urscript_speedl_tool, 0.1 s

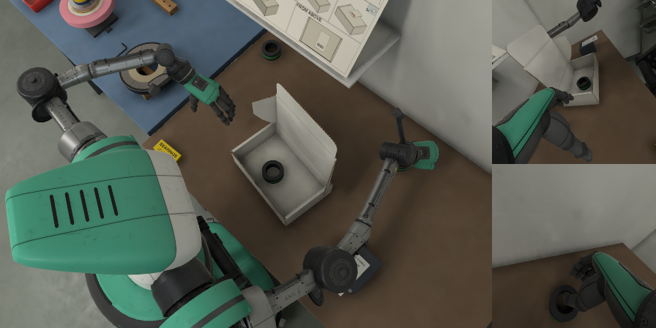R 375 1117 464, -1 95 31, 100 0 2, 36, tips 15 21 125, 21 72 126, 4 72 125, -13 73 122, -27 75 109. L -217 1040 577, 2 99 -16, -90 9 43, 96, tips 15 13 123, 21 -105 124, 4 -107 126, -13 -107 122, -28 -104 102. Base. Camera 1183, -10 92 37, 99 11 0

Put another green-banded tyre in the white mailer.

speedl(in_tool([-0.011, 0.006, 0.028, 0.00, 0.00, 0.00]), a=5) # right
rq_move(171) # right
set_thumb([0.002, 0.045, -0.002]) # right
set_index([-0.002, -0.028, -0.002]) # right
set_middle([0.000, -0.030, 0.000]) # right
set_ring([0.000, -0.030, 0.000]) # right
set_little([-0.001, -0.031, 0.000]) # right
speedl(in_tool([0.000, 0.000, 0.000, 0.00, 0.00, 0.00]), a=5) # left
rq_move(0) # left
set_thumb([0.000, 0.000, 0.000]) # left
set_index([0.000, 0.000, 0.000]) # left
set_middle([0.000, 0.000, 0.000]) # left
set_ring([0.000, 0.000, 0.000]) # left
set_little([0.000, 0.000, 0.000]) # left
set_base([0.000, 0.000, 0.00])
